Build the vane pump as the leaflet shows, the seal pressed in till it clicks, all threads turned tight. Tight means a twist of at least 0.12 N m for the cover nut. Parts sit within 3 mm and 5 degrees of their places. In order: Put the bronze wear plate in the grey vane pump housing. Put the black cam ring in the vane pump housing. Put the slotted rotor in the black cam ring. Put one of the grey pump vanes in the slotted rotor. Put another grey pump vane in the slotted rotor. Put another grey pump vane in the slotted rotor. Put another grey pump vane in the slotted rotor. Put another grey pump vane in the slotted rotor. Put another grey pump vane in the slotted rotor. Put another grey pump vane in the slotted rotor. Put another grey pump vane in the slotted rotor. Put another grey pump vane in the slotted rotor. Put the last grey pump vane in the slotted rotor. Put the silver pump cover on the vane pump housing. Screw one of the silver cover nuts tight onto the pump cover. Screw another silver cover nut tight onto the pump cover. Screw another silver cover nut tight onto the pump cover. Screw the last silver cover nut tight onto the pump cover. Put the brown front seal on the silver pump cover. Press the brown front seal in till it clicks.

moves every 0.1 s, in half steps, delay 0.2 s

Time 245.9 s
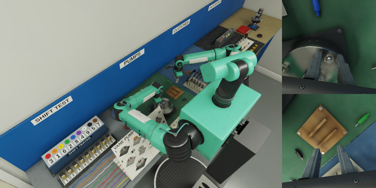C551 R568788523500600501484499599032e657706509 L521803469499600499463500593027e470719398

hold
hold
L500498496500504500500
L500498496500516500500
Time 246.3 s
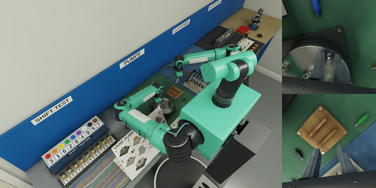C551 R568788523500600501484499599032e657706509 L521803469499600499463500593017e470720398

L500500496500536500500
L500500496500570500500
L500500496500598500500
L500500496500612500500e502476512
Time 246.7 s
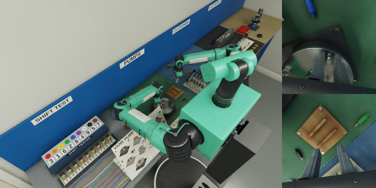C551 R568788523500600501484499599032e657706509 L521803469499600500481500598016e470719398

L500500496500616500500
L500500494500618500500
L499500493498616499500
L499500493497616501500
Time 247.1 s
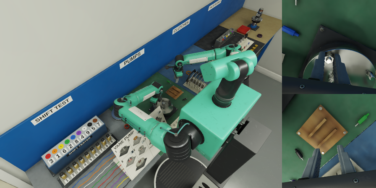C551 R568788523500600501484499599032e657705509 L521803469499600500557500582016e470714400

L499500493499616502500
L499500493499618502500
L499500493497616501500
L499500493497616501500
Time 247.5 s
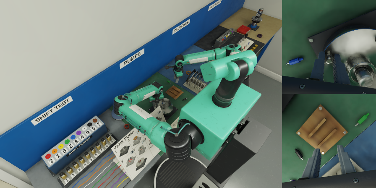C551 R568788523500600501484499599032e657705509 L521803469499600500599501513016e470711402

L499500493497616501500
L497500492497616501500
L497500492497616501500
L497500492497618501500
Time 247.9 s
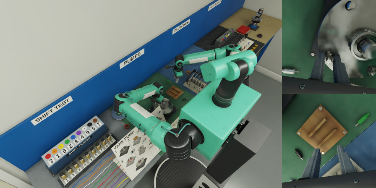C551 R568788523500600501484499599032e657705509 L521804469499600500576501435016e470708403

L497500492497618501500
L496500494497616501500e507486509
L496500494497616501500
L496500494497616501500
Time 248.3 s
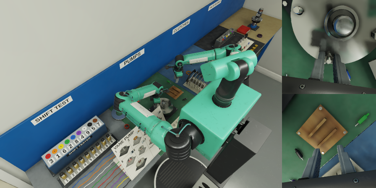C551 R568788523500600501484499599032e657705509 L521804469500600500502500400016e471706404

L496500494497612501500
L496498494497592501500
L496498494499568502500
L498498495499548502500
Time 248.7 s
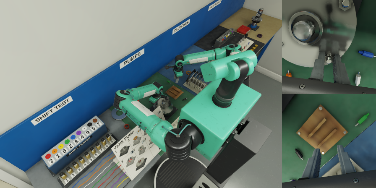C551 R568788523500600501484499599032e657705509 L521804469500600500430500429016e471704405

L498498495500532500500
L498498495500520500500
L498498495499514502500
hold
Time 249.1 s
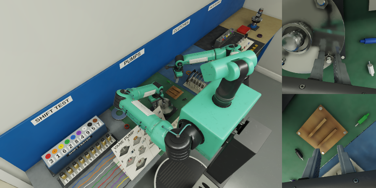C551 R568788523500600501484499599032e657705509 L521804469500600500412500452018e471703405

hold
L497498497500502500514
hold
hold
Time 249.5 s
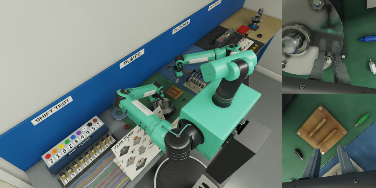C551 R568788523500600501484499599032e657705509 L521804469499600500410499456018e472703406

hold
R501496498500498500500 L499496497
R505490504500486500500 L500476496
R509482515500470500500 L496454499500498500500
R514472523500450500500 L481444503500494500500
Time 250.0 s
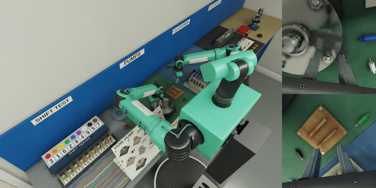C551 R568787523500600500483499599032e657705509 L520803469499600500410499457032e471703405

R518464529500436500500 L462452508500490500500
R521460534500428500500 L433472516500484500500
R522460537501428498500 L412492525500480500500
R521462534501430498500 L403510528500478500500
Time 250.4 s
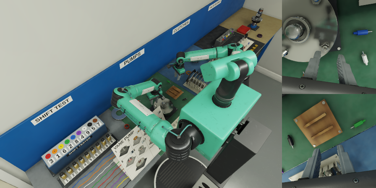C551 R571783528499600500452500588032e659703509 L517794470499600500411499454032e468697404

R518466531502436501500 L403522528500476500500
R514472523500450500500 L405528526502476501500
R511480515500466500500 L408530525502478501500
R506488507500482500500 L405532526502478501500
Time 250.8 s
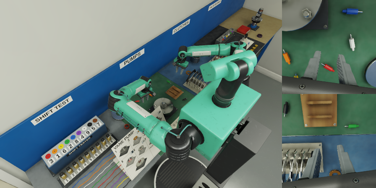C551 R575775536500600501416500555032e663699508 L497795476500600499420499440032e465699400

R502494501500492500500 L405532526500478500500
L410532524499478502500
L420530522501480503500
L437522518502484501500
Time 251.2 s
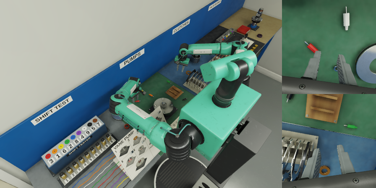C551 R577773538500600500408500540032e663698508 L478802482500600499431500428032e466706399

L454512512502488501500
L477506504
L491502501
hold
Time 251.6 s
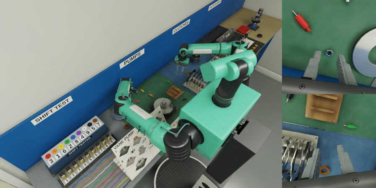C551 R577773538500600500408500540032e663698508 L463807486500600499440499420032e471713402

hold
hold
hold
L500496496
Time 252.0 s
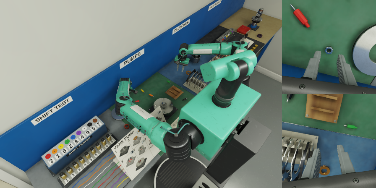C551 R577773538500600500408500540032e663698508 L462808487499600500440499420032e472713403

R500496496
hold
R500496496
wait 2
L499510497500514500500
L499522497500528500500
L499532497500536500500
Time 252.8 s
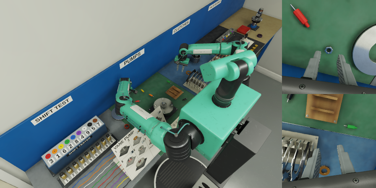C551 R577772538500600500408500540032e663698508 L462808487499600500440499420032e472713403

L498534499500536500500
L499534497500524500500
L501530496
L500520496
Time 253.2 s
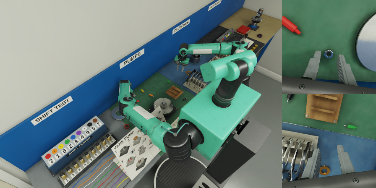C551 R577772538500600500408500540032e663698508 L461815487499600499422499437032e477718404

L501508496
hold
hold
L500502496500500500468
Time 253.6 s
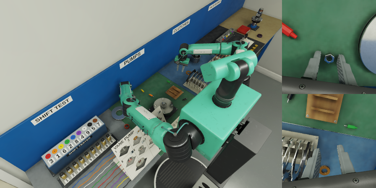C551 R577772538500600500408500540032e663698508 L461819487499600500421499439032e481722406

R499498497
hold
hold
L497498492
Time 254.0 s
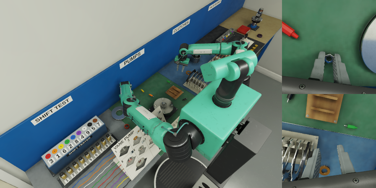C551 R577772538500600500408500540032e663698508 L462819488500600500421500439016e482722406

L499480493499496502500
L503458493499490502500
L516446493500472500500
L530450495500454500500
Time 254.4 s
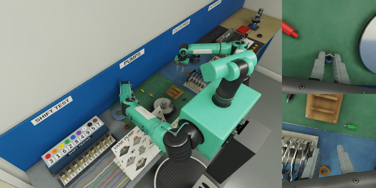C551 R576773538500600500408500540032e663698508 L461817487499600500422499438016e480721406

L540460497500438500500e487466499
L541470495502432501500
L541478495502430501500
L543482496501428498500
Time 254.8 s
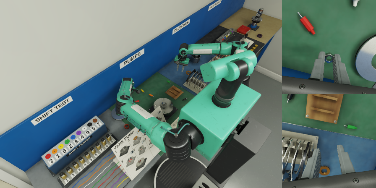C551 R577772538500600500408500540032e663698508 L468808487499600499448499414016e473713403

L543486496501428498500
L543486496500428500500
L543488496500428500500
L543490496500428500500
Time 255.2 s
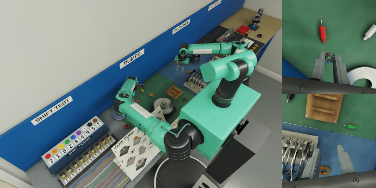C551 R576772538500600500408500540032e663698508 L476805487499600500497500400016e471709403

L543492496502428501500
L542490498502430501500
L540490497500430500500e514488514
Re492498503 L541490495500428500500
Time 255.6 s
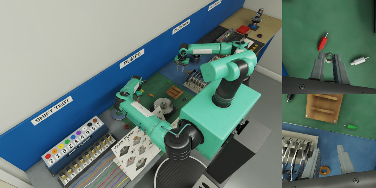C551 R577772538500600500408500540032e663698508 L485803487499600500547500412016e472706405

L543492496500428500500
L543490496500428500500
L543492496502428501500
L543490496502428501500
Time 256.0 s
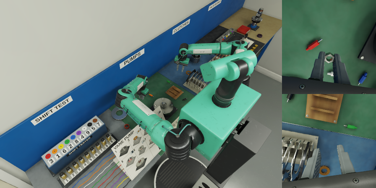C551 R576772538500600500408500540032e663698508 L494802487499600499584500446016e474703407

L543492496500428500500
L542490498500428500500
L542490498500428500500
L541490495502428501500
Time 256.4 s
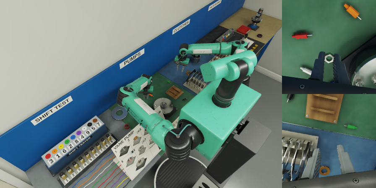C551 R576772538500600500408500540032e663698508 L503800487499600499600501496016e476701409

L541492495502428501500
L541490495500430500500
L543490496500428500500
L542492498500428500500
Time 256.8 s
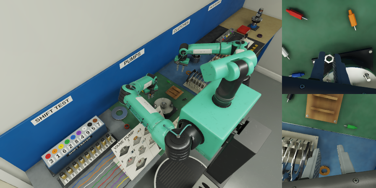C551 R576772538500600500408500540032e663698508 L512799487499600500589501546016e478700411

L543492496500428500500
L543492496500428500500e526492517
L541492495502430501500
L543494496502430501500
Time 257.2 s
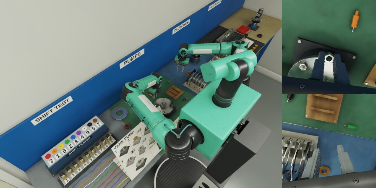C551 R577772538500600500408500540032e663698508 L521797486499600499554501584016e482699414

L541494495500428500500
L542496498500428500500
L540500497500432500500e520524508
L536504495500438500500e516532504
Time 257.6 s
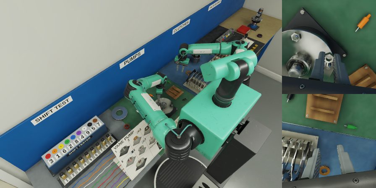C551 R577772538500600500408500540032e663698508 L529796486499600500506500600016e487696417

L527508496500452500500
L519508497502466501500
L510508497502482501500
hold
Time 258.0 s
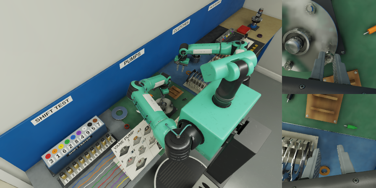C551 R576772538500600500408500540032e663698508 L536798486499600499467501594016e490700418

hold
L499498497500500500500
hold
hold
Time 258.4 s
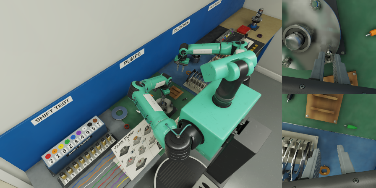C551 R576772538500600500408500540032e663698508 L537799486499600500462500592016e491701419

L502498494
hold
L501500496
L501504498
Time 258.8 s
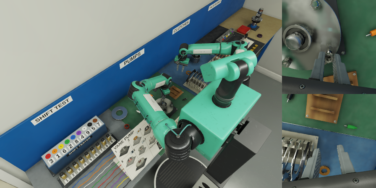C551 R576772538500600500408500540032e663698508 L537799486499600500462500592016e491701419

L503506499
L503504499
L501506496
L500508496
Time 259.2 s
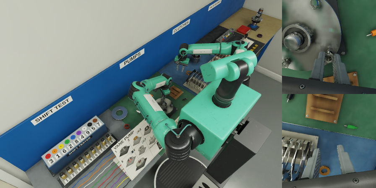C551 R576772538500600500408500540032e663698508 L538800486499600500462500592016e492702419

L500508496
L500504496
hold
L500500496
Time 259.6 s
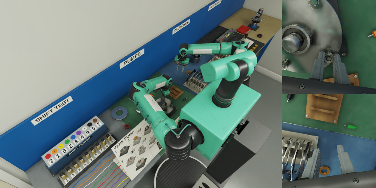C551 R576772538500600500408500540032e663698508 L538802486499600500462500592016e492703419

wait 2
L500500496500516500500
L500502496500536500500
L500502496500570500500
L500502496498598499500
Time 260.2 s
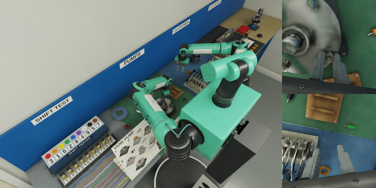C551 R577772538500600500408500540032e663698508 L538802486499600500469500595016e492703419

L500502496498614499500
L499502497500618500500
L499502497500618500500
L501502498498618499500
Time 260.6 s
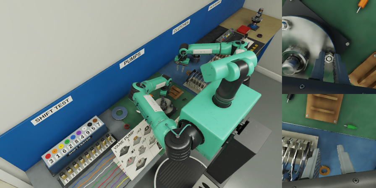C551 R576772538500600500408500540032e663698508 L538802486499600500537501593016e492704419

L501502498498618499500
L501502498500616500500
L501502498500616500500
L501502498500618500500
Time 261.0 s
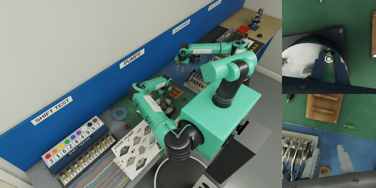C551 R576772538500600500408500540032e663698508 L537802486499600499594501535016e492704418

L503502499499618497500
L503500499498618499500
L503500499500618500500
L503500499501618498500
